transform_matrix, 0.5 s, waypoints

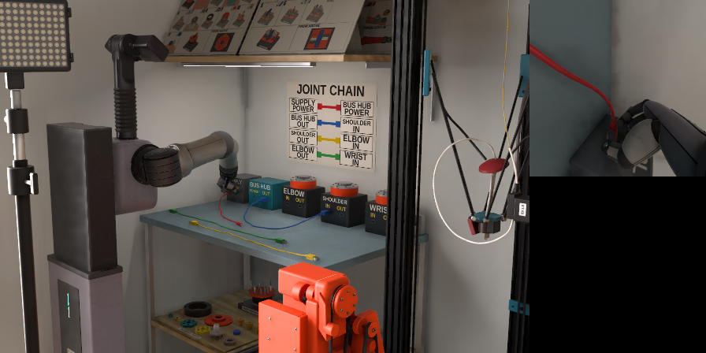R 640 208 899, 68 4 -73, -6 100 0, 2, tips 18 28 91, 16 48 91, 6 38 53, -8 36 47. Base. Camera -1001 -1725 1401, 67 72 -17, 73 -68 0
matrix: -0.727 -0.060 0.684 0.640 -0.045 0.998 0.039 0.208 -0.686 -0.002 -0.728 0.899; gripper: 0.002; thumb: 0.018 0.028 0.091; index: 0.016 0.048 0.091; middle: 0.006 0.038 0.053; ring: -0.008 0.036 0.047
base: 0.000 0.000 0.000

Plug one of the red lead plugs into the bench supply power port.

matrix: -0.726 -0.057 0.685 0.638 -0.042 0.998 0.038 0.207 -0.686 -0.001 -0.728 0.897; gripper: 0.000; thumb: 0.018 0.046 0.080; index: 0.019 0.031 0.080
